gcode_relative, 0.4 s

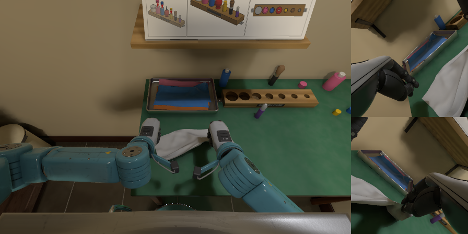R 379 -123 853, 32 -1 -95, 95 -2 32, 0, tips 14 38 125, 21 48 125, 3 47 126. L 382 67 852, 24 -1 -97, -97 2 -24, 0, tips 15 -51 117, 25 -47 125, 5 -37 119. Base. Head 0 57. Camera 134 0 1360, 54 0 -84, 0 -100 0

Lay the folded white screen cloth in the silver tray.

T1 G91 G1 X13.9 Y0.4 Z-0.2
T2 M100 (middle) -1.5 0.1 1.3
M100 (base) -12.7 0.0 0.0
